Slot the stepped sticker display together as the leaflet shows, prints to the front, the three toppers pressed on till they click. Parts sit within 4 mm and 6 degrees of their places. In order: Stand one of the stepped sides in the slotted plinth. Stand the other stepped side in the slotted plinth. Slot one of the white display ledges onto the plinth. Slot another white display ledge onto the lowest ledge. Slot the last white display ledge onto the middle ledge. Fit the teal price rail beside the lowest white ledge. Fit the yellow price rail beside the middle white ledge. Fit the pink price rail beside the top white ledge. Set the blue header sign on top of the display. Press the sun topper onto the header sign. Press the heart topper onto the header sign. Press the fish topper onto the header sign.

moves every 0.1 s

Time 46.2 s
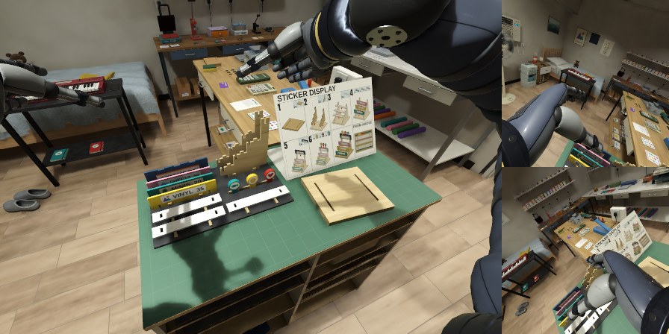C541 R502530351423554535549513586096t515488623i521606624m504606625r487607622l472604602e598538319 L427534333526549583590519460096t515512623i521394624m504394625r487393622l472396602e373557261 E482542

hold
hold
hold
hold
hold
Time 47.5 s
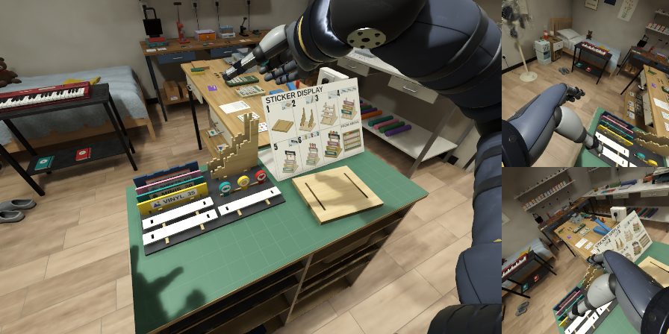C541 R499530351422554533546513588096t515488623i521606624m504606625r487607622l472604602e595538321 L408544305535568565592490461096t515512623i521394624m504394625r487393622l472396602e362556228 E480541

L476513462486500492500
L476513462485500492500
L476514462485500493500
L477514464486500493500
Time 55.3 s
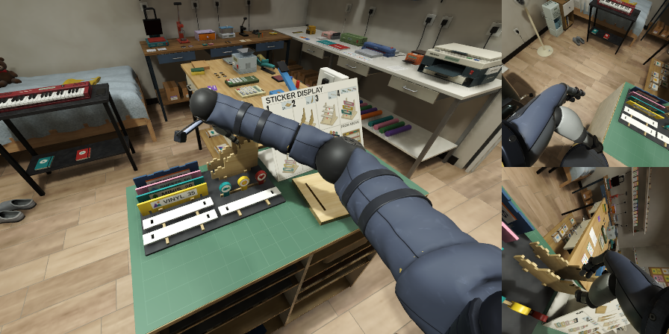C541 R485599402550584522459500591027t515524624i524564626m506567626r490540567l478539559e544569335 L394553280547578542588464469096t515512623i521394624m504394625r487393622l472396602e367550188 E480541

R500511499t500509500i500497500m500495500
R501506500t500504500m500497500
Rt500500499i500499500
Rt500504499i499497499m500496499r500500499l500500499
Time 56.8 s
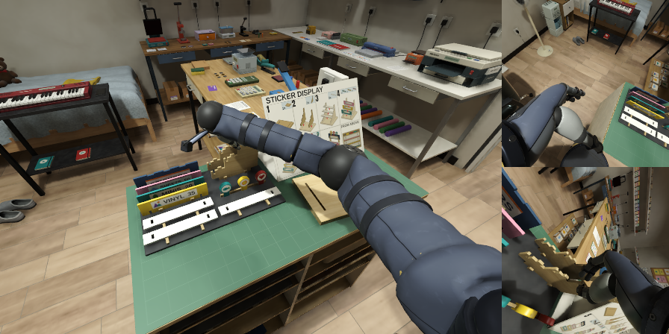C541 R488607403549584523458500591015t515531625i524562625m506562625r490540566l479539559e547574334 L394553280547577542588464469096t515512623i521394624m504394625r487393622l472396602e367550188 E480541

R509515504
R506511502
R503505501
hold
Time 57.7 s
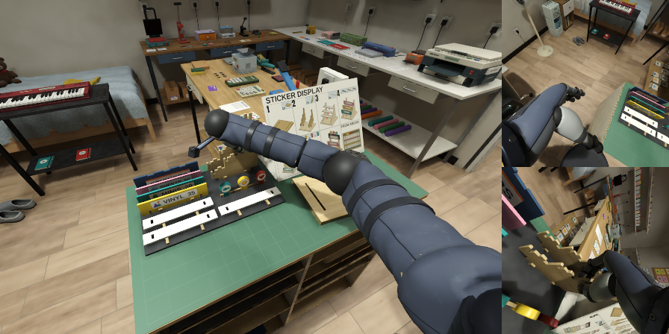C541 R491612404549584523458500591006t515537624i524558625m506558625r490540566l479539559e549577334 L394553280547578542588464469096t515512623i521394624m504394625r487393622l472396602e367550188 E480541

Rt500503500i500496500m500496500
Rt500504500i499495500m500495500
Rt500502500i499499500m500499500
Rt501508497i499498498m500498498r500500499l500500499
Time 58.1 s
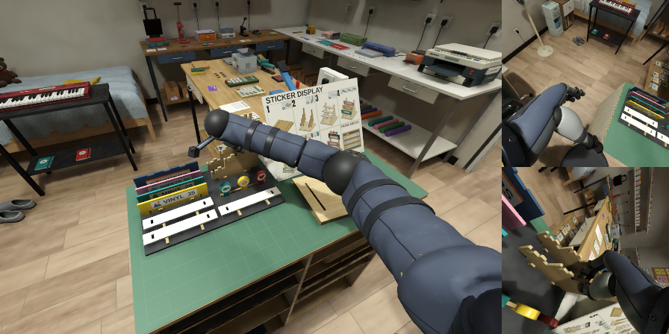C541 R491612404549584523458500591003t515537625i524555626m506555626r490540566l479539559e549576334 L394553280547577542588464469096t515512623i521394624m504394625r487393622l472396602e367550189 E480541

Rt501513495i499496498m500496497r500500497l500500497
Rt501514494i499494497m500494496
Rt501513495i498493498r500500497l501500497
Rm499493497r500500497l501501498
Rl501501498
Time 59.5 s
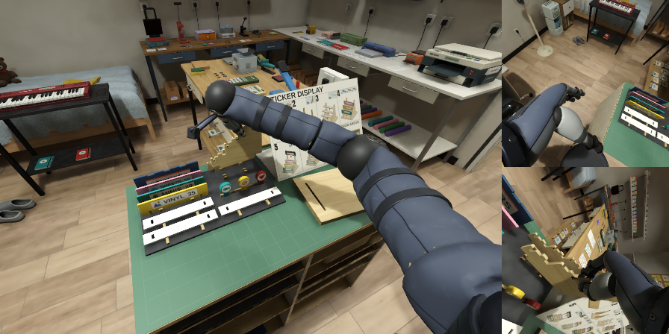C541 R494592397547584528450500587001t515539624i523556625m506555625r490542557l478541552e557568335 L394553280547577542588464468096t515512623i521394624m504394625r487393622l472396602e367550188 E480541

R524491453499482500500m500494497r500501499l500501499
R525498452499482500500e552503488
R525500453499482500500
R527501457499481500500
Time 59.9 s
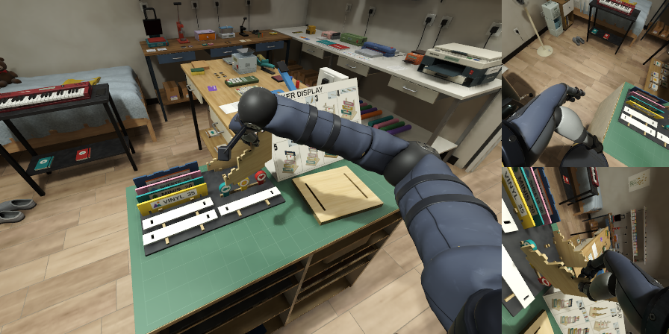C541 R503589378538584539429500570001t515539624i523556625m506555625r490543556l478542551e578570330 L393553280547577542588464468096t515512623i521394624m504394625r487393622l472396602e367550188 E480541

R530502463499481500500
R535503472499481500500
R540505480499481500500
R544507489499481500500
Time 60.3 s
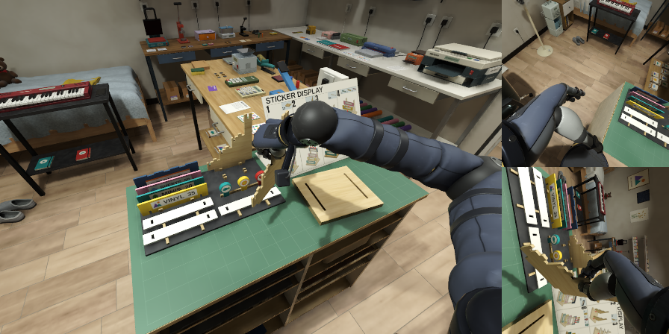C541 R517590365526584548412500547001t515539624i523556625m506555625r490543556l478542551e602568317 L393553280547577542588464468096t515512623i521394624m504394625r487393622l472396602e367550188 E480541

R548509499499481500500
R551509508499482500500
R552509516499484500500
R551510521500485500500
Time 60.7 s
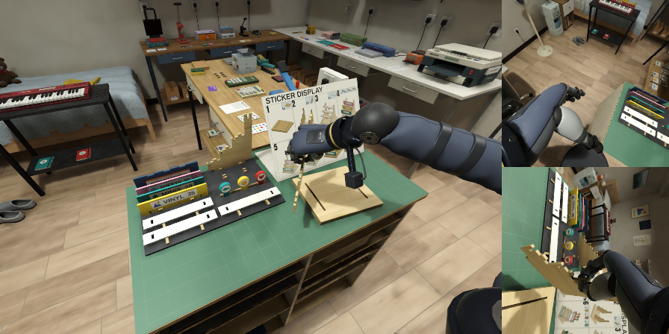C541 R538594368513584552403501522001t515539624i523556625m506555625r490543556l478542551e621560296 L393553280547577542588464468096t515512623i521394624m504394625r487393622l472396602e367550188 E480541

R551511523500485500500
R551510524500485500500
R550510523500485500500
R550510523500485500500
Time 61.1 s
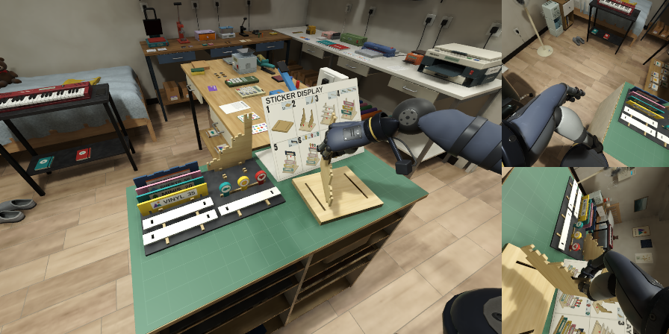C541 R560598378501584554400501501001t515539624i523556625m506555625r490543556l478542551e626556288 L393553280547577542588464468096t515512623i521394624m504394625r487393622l472396602e367550188 E480541

R550510523500484500500
R548510522500484500500
R547509522501485500500
R541509519501488500500
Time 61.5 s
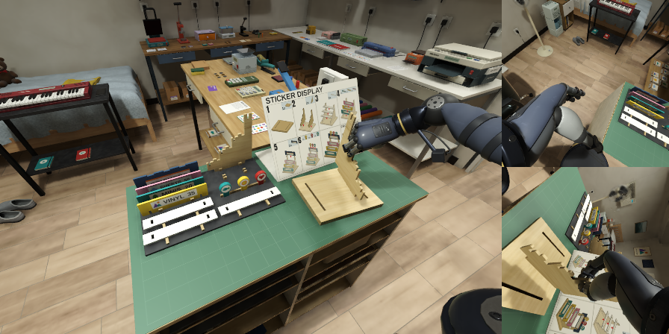C541 R581603387488584553402500478001t515539624i523556625m506555625r490543556l478542551e623560293 L393553280547577542588464469096t515512623i521394624m504394625r487393622l472396602e367550188 E480541

R528510513500492500500t500512496
R515510507500495499500e492505513
R506508503e497499504
R502504501e499500502
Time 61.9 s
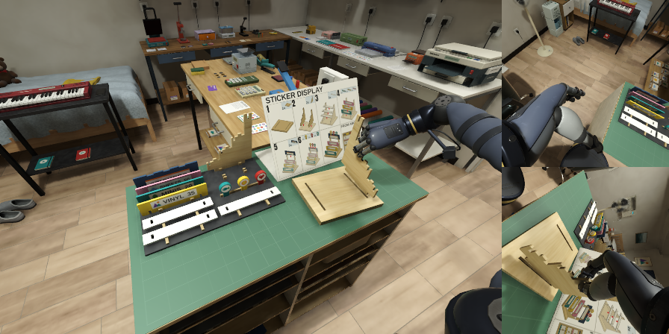C541 R589607391483584552405500470001t515539624i523555625m506555625r490543556l478542551e619563299 L393553280547578542588464469096t515512623i521394624m504394625r487393622l472396602e367550189 E480541

hold
hold
hold
hold
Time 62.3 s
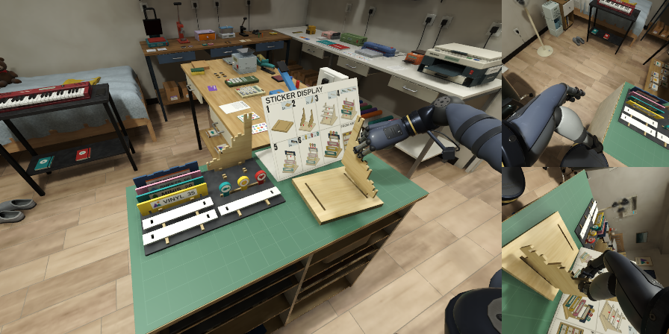C541 R589607391484584552405500470001t515539624i523555625m506555625r490543556l478542551e619563299 L393553280547578542588464469096t515512623i521394624m504394625r487393622l472396602e367550188 E480541

hold
R500500500499499500500
R501501500497498500500
R501502501496498500500
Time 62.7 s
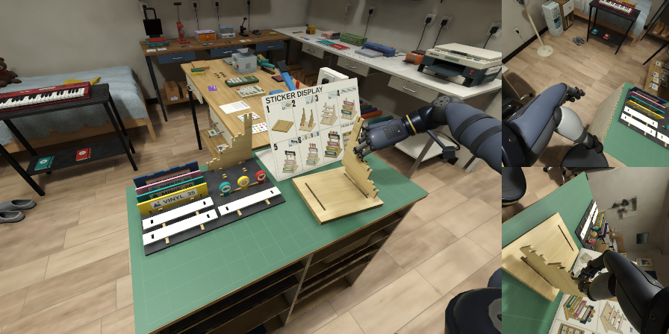C541 R589608391483585550405500468001t515539624i523555625m506555625r490543556l478542551e618564300 L393553280547578542588464469096t515512623i521394624m504394625r487393622l472396602e367550189 E480541

R500502501497497501500
R500502501497497501500
R501502500497498500500
R501502500
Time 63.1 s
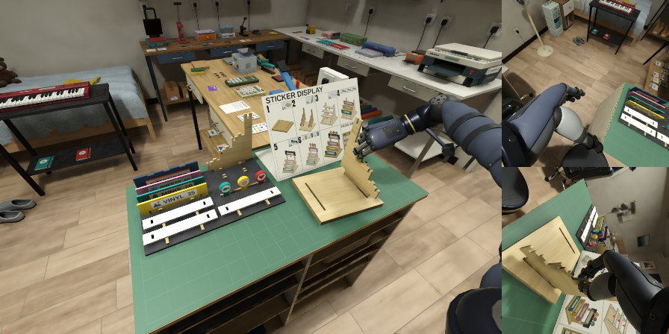C541 R589609391481587545406497465001t515539624i523555625m506555625r490543556l478542551e615565304 L393553280547578542588464469096t515512623i521394624m504394625r487393622l472396602e367550188 E480541

R500502500
R500503500
R500503501
R499503502
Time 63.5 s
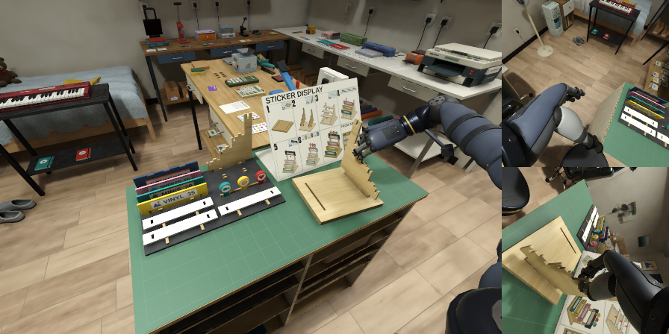C541 R589610391481587545406497465001t515539624i523555625m506555625r490543556l478542551e615566304 L393553280547578542588464469096t515512623i521394624m504394625r487393622l472396602e367550189 E480541

R499503503
R500503502
R501504500501500500500
R501504498502500501500
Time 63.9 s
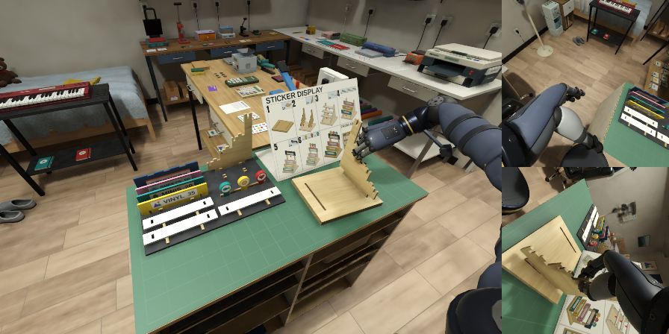C541 R589610392480587545406497465001t514539624i523555625m506555625r490543556l478542551e615566305 L394553280547577542588464468096t515512623i521394624m504394625r487393622l472396602e367550189 E480541

R502504497502500501500
R501504497
hold
hold
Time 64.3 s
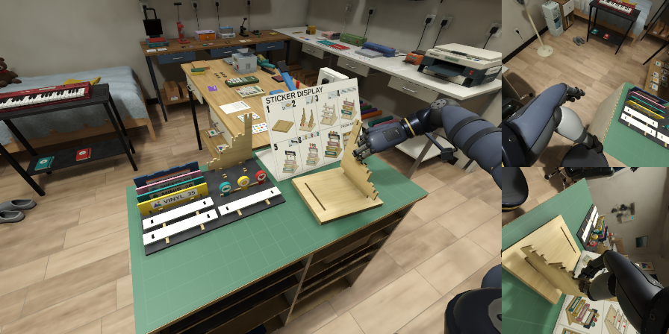C541 R589610391480586547406497465001t514539624i523555625m506555625r490543556l478542551e617566303 L394553280547577542588464469096t515512623i521394624m504394625r487393622l472396602e367550189 E480541

hold
R501502500
R501500500
R501499500
R501498500
hold
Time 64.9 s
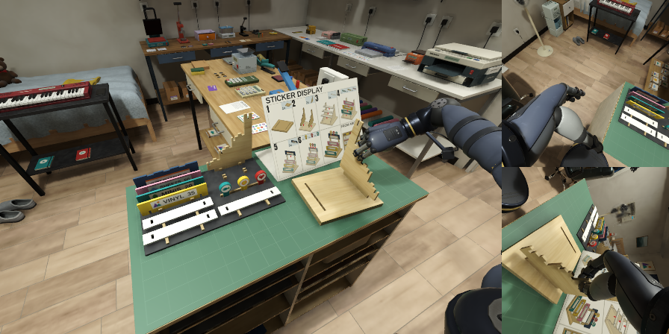C541 R589610391480586547406497465001t514539624i523555625m506555625r490543556l478542551e616565302 L393553280547578542588464469096t515512623i521394624m504394625r487393622l472396602e367550188 E480541

R500498500501500500500
hold
hold
hold
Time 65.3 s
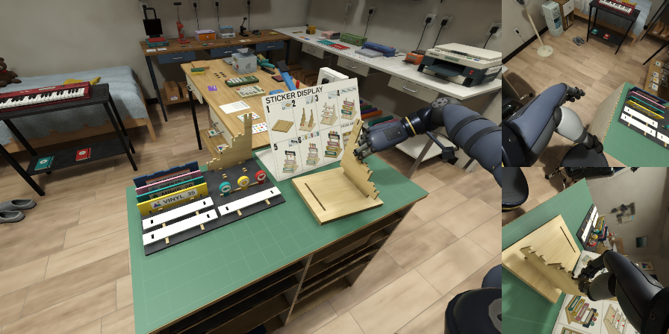C541 R589610391480586548406497465001t514539624i523555625m506555625r490543556l478542551e617565302 L393553280547578542588464469096t515512623i521394624m504394625r487393622l472396602e367550189 E480541

R499499500498500500500
R499498500497500499500
R499498500497500499500
R498498500497500500500
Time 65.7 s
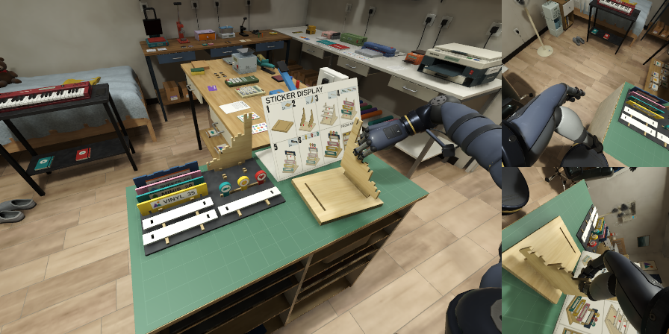C541 R589609391480587545406497465001t514539624i523555625m506555625r490543556l478542551e616565304 L393553280547578542588464469096t515512623i521394624m504394625r487393622l472396602e367550188 E480541

R499500500
R500501500
R500503500
R500503501
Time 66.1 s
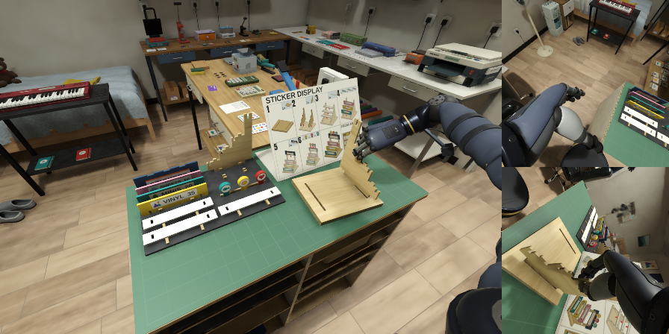C541 R589610391480588543406496465001t514539624i523555625m506555625r490543556l478542551e615566305 L393553280547578542588464469096t515512623i521394624m504394625r487393622l472396602e367550188 E480541

R499502502
R499501503
R499501501501500500500
R500502498502500500500
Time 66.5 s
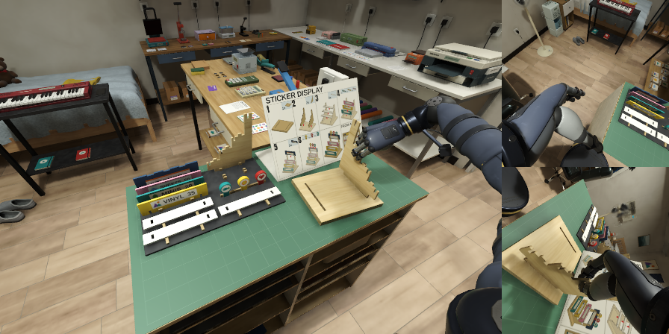C541 R589611392480588544406496465001t514539624i523555625m506555625r490543556l478542551e614566305 L393553280547578542588464469096t515512623i521394624m504394625r487393622l472396602e367550188 E480541

R501502496502500501500
R502501496502500501500
hold
R500500499501500500500
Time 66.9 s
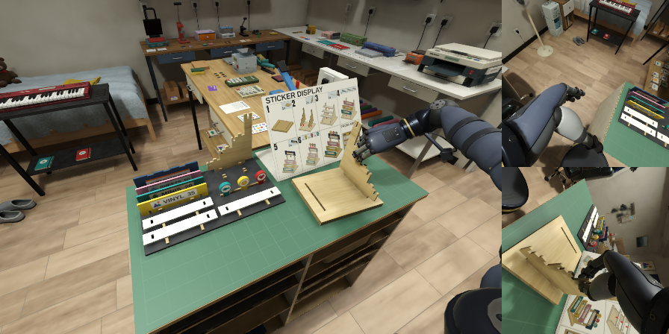C541 R589611391479586546406496465001t514539624i523555625m506555625r490543556l478542551e616566303 L393553280547578542588464469096t515512623i521394624m504394625r487393622l472396602e367550189 E480541

hold
hold
R500504500
R500508500t501509497i500495498m500496498
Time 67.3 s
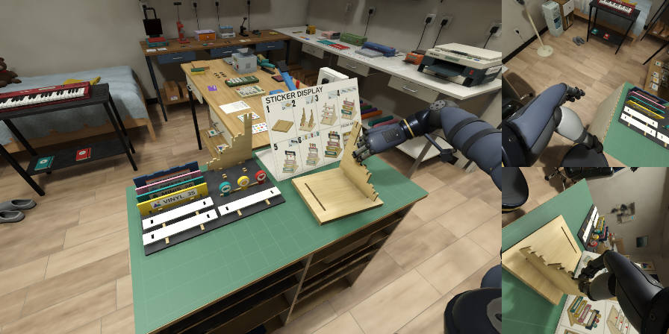C541 R589612391480586547406497465001t514539624i523555625m506555625r490543556l478542551e616566303 L393553280547578542588464469096t515512623i521394624m504394625r487393622l472396602e367550189 E480541

R500507500t500503499i500498499m500499499
Rt500499500i500501500m500501500
Rt500498500i499502500m500502500
Rt500497500i500503500m500503500
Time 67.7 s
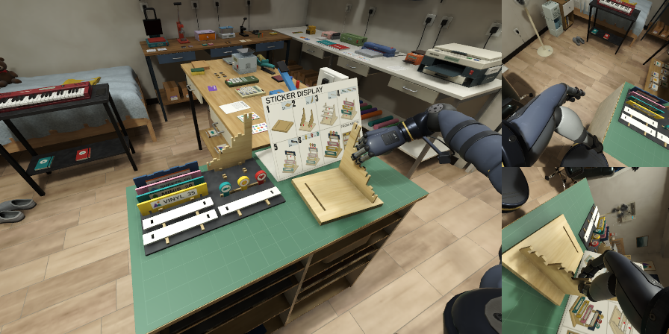C541 R589614391479586547406497465005t514537624i523557625m506557625r490543556l478542551e616567303 L394553280547577542588464469096t515512623i521394624m504394625r487393622l472396602e367550189 E480541

Rt500496500i500504500m500504500
R500500500i500504500r500500501l500500501
Rt500497500m500503500r500500503l500498504
Rt501498500r500499504l500499503
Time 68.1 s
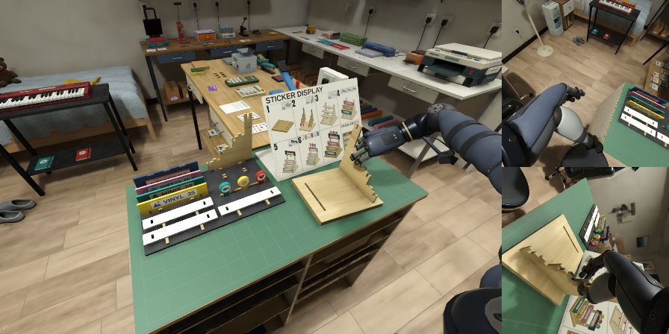C541 R589614391479586547406497465013t514533624i523561625m506561625r490542558l478541553e616567303 L393553280547578542588464469096t515512623i521394624m504394625r487393622l472396602e367550188 E480541

Ri501501500r500498507l501498505
Rl501500503
Rr500500503l500500503
Rr500500502l500500502
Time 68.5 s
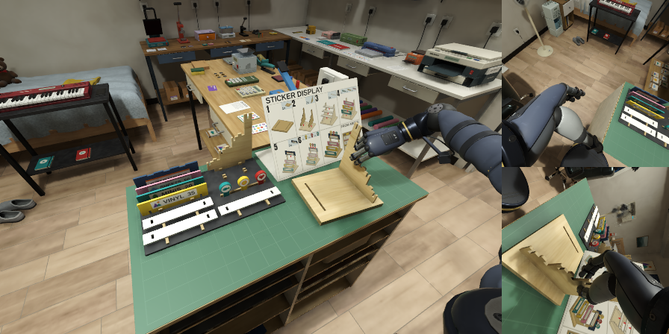C541 R589614391479586547406497465015t515532624i524562625m506562625r490541564l478540557e616567303 L393553280547578542588464469096t515512623i521394624m504394625r487393622l472396602e367550188 E480541

Rr500500502
R500498499
R502490494l500500501
R505480488
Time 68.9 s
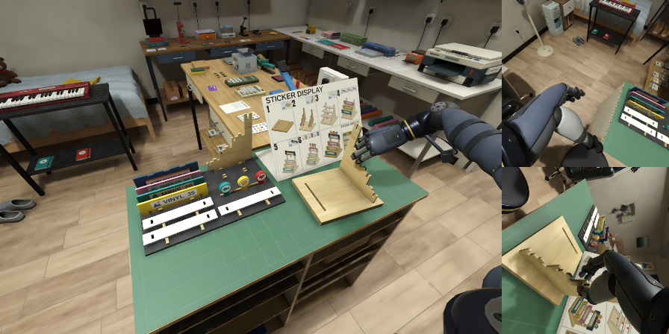C541 R590611389480586547406497465015t515532624i524562625m506562625r490541566l478540558e617566301 L393553280547578542588464469096t515512623i521394624m504394625r487393622l472396602e367550188 E480541

R510475478
R512476468
R514485458l501499501
R510494454500502500500t500499500
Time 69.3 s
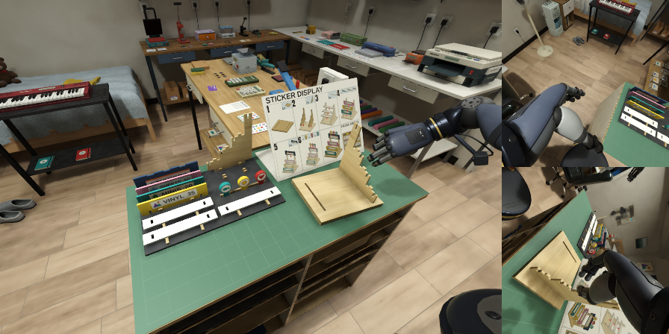C541 R595603374480586547406497466015t515532624i524562625m506562625r490541566l478539559e625557288 L393553280547578542588464469096t515512623i521394624m504394625r487393622l472396602e367550188 E480541

R490497468500509500500
R467495488500515500500e507483478
R453495505499517500500e502498494
R449495516500518500500
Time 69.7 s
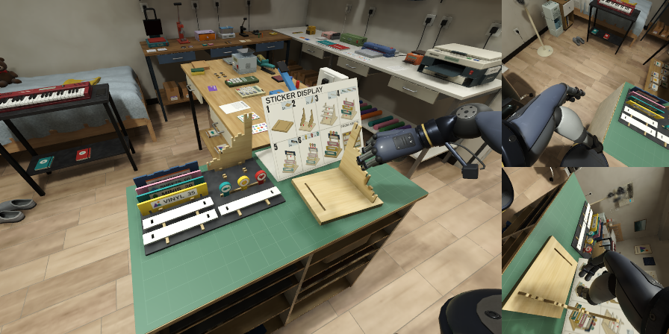C541 R581601371491586550401498487016t515531624i524562625m506562625r490541566l479539560e630549278 L394553280547577542588464469096t515512623i521394624m504394625r487393622l472396602e367550189 E480541

R449495521500518499500
R449494520500518499500
R448493520501518500500
R447493521501518500500
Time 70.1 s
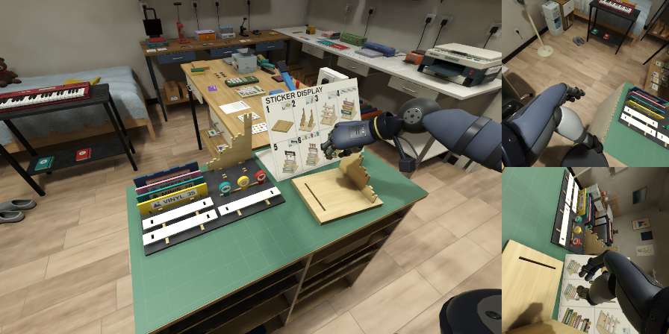C541 R559599380506586551401499513016t515531624i524562625m506562625r490541566l479539560e626556288 L393553280547578542588464469096t515512623i521394624m504394625r487393622l472396602e367550188 E480541

R447494521501519500500
R448494522501519499500
R449494522501519499500
R449494522501519499500
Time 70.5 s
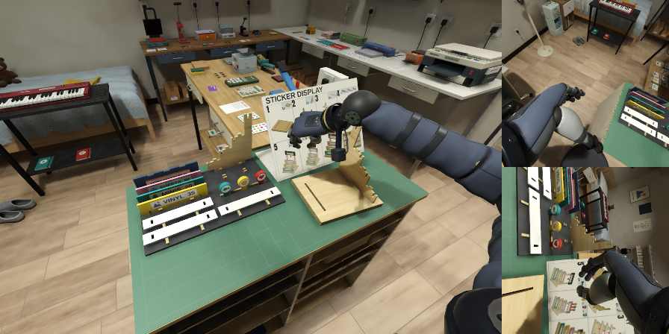C541 R537596389520586548408499540016t515531624i524562625m506562625r490541566l479539560e613568306 L393553280547578542588464469096t515512623i521394624m504394625r487393622l472396602e367550188 E480541

R449494521501519500500
R448494521501519499500
R448494521500519499500e438505539
R449495522500519499500e435500534
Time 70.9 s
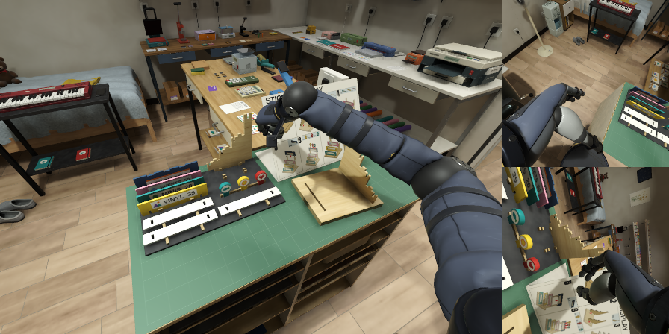C541 R516593398533585541423499563016t515531624i524562625m506562625r490541566l479539560e589573325 L394553280547578542588464469096t515512623i521394624m504394625r487393622l472396602e367550188 E480541

R449495522501519499500e432497528
R449495521501519499500e428493523
R449495521500519498500
R450498521500518498500
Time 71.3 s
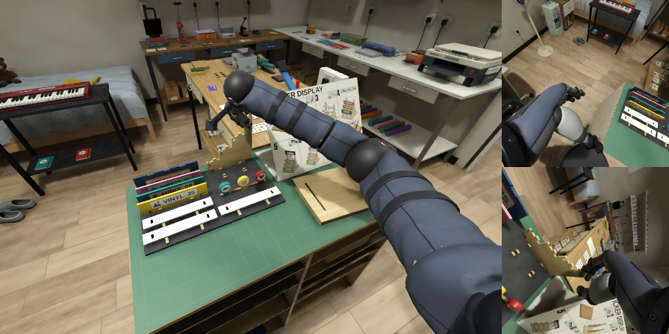C541 R494590407544585531443500582016t515531624i524562625m506562625r490541566l479539560e559570335 L393553280547578542588464469096t515512623i521394624m504394625r487393622l472396602e367550189 E480541

R454509519500517499500
R462520516500514499500
R478524510500509499500
R492522504
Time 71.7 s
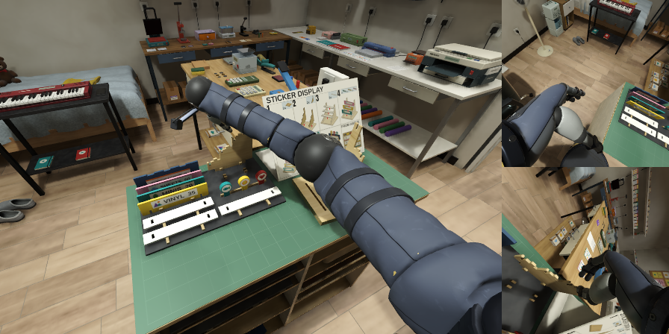C541 R481597413549584523458500591016t515531624i524562625m506562625r490541566l479539560e533567334 L394553280547577542588464469096t515512623i521394624m504394625r487393622l472396602e367550189 E480541

R501518501
R502512500500500500500
hold
hold
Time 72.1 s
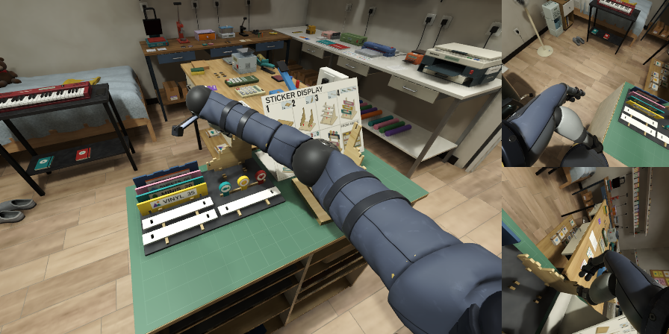C541 R480601413549584523458500591016t515531624i524562625m506562625r490541566l479539560e532569333 L393553280547578542588464469096t515512623i521394624m504394625r487393622l472396602e367550189 E480541

hold
hold
hold
hold
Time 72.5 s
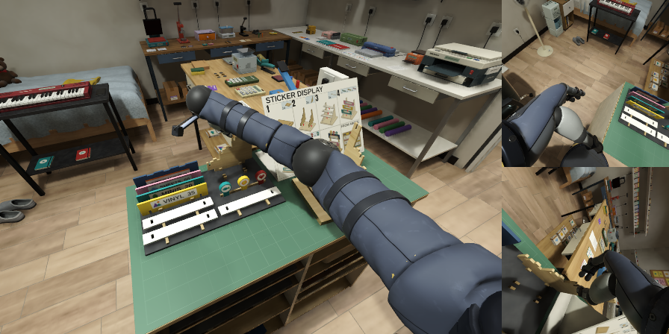C541 R480601413549584523458500591016t515531624i524562625m506562625r490541566l479539560e532569333 L393553280547578542588464469096t515512623i521394624m504394625r487393622l472396602e367550189 E480541

hold
R503507502
R506515504500501501500
R509519505
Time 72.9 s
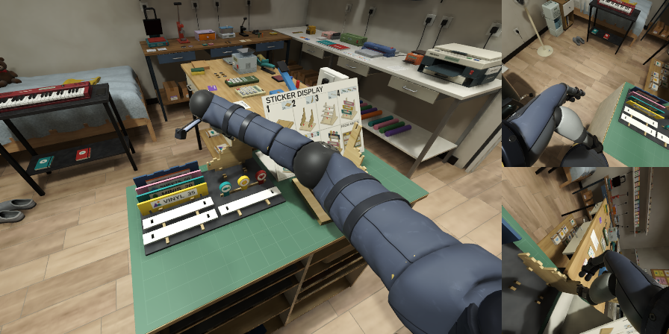C541 R482605414549584522459500591016t515531624i524562625m506562625r490541566l479539560e533571333 L394553280547577542588464469096t515512623i521394624m504394625r487393622l472396602e367550189 E480541

R510519505
R509517504
R507513503
R504507502
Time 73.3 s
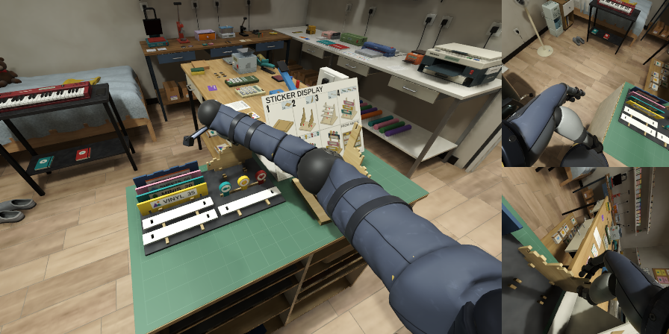C541 R485612415549584522459500591016t515531624i524562625m506562625r490541566l479539560e535574333 L393553280547578542588464469096t515512623i521394624m504394625r487393622l472396602e367550189 E480541

hold
hold
Rt500504500i500496500m500497500
Ri500495500m500496500
Rt500504500i500495500m500496500
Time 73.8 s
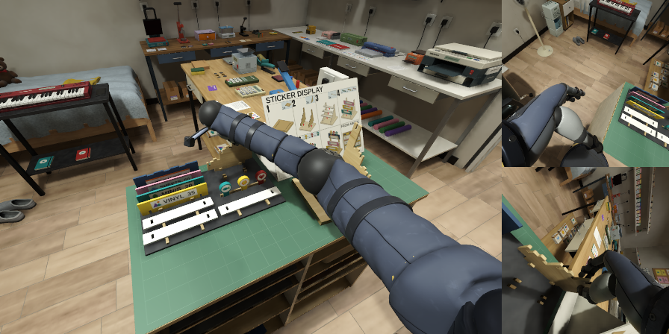C541 R486612416549584522459500591011t515534624i524559625m506560625r490541566l479539560e535575333 L394553280547578542588464469096t515512623i521394624m504394625r487393622l472396602e367550189 E480541

Rt500504500i500495500m500496500
Rt500504500i500495500m500496500
Rt500504500i500495500m500496500
Rt500499500i499499500m500495500
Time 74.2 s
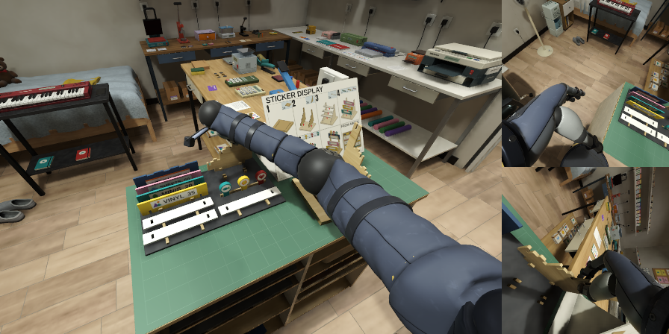C541 R485612416549584522459500591004t515536625i524555626m506555625r490541566l479539560e535575333 L394553280547578542588464469096t515512623i521394624m504394625r487393622l472396602e367550189 E480541

Rt500503499i499497499m500499500
Rt501509497i499495498m500498498r500500499l500500499
Rt502516495i499494497m499497497r500500497l500500497
Rt502516494i498493497m499495497l501500497
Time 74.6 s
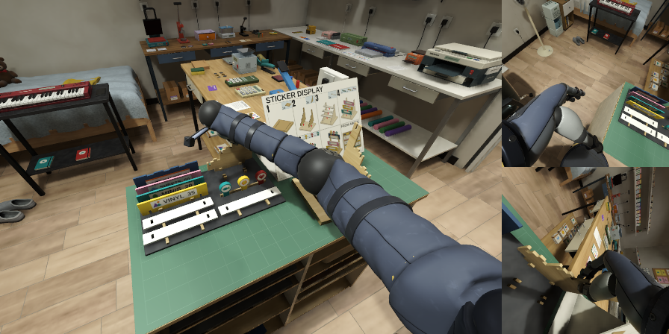C541 R485612416549584522459500591002t515537624i524554626m506554625r490541565l479539558e535575333 L394553280547578542588464469096t515512623i521394624m504394625r487393622l472396602e367550189 E480541

Rt501515495r500500497
Rt501514495i498492497m500494497r500500497l501501497
hold
Rr500500497l500500498
R500498500r500500497l500500498
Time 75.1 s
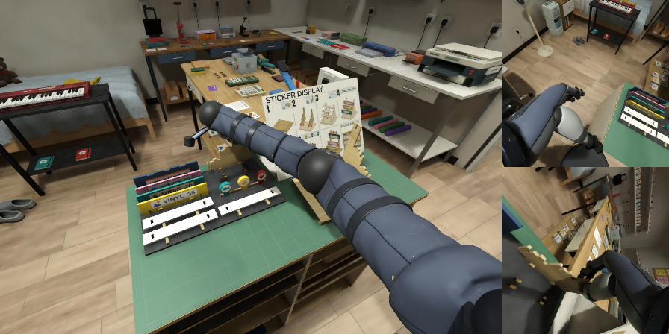C541 R486612416549584522459500591001t515538624i524554625m506555625r491540560l479540554e535575333 L394553280547578542588464469096t515512623i521394624m504394625r487393622l472396602e367550189 E480541

R500487500
R501474498500499500500
R504462491500497500500r499501498l500501499e516486505
R509459481500494499500e529487506
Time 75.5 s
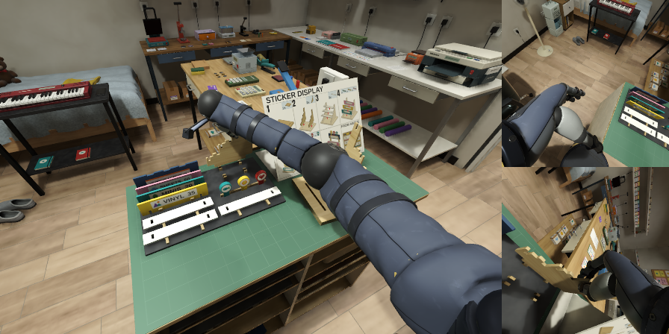C541 R486603414548584523457500590001t515538624i524554625m506555625r490541558l479540553e538571334 L394553280547577542588464469096t515512623i521394624m504394625r487393622l472396602e367550188 E480541

R515470469500489499500e544498504
R521486458500486500500r500501499l500501499e554509500
R525496451499484500500e558513495
R525498448499483500500e557511491
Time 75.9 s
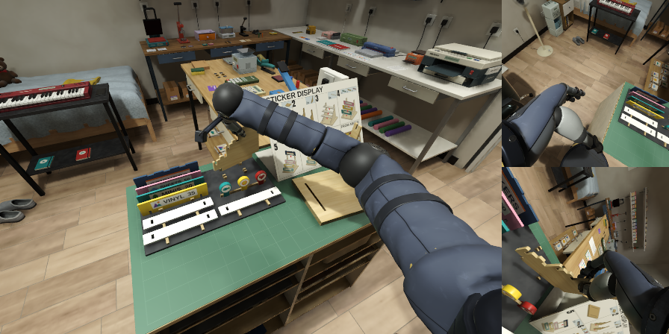C541 R493594398543584533440499580001t515538624i524554625m506555625r490542556l478541551e560573334 L393553280547577542588464468096t515512623i521394624m504394625r487393622l472396602e367550188 E480541

R525500449499483499500r500502499e554507488
R526500451499483499500
R528501456499482500500
R529502462499481500500
